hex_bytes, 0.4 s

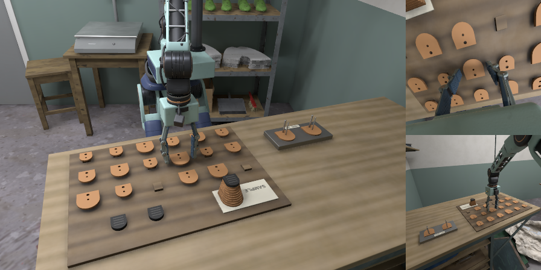R -55 548 706, 0 100 0, -94 0 -33, 72. Base. Camera 1407, 1 56 83, 100 -2 0

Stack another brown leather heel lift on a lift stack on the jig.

7FD7FF80B800800800A70800800800
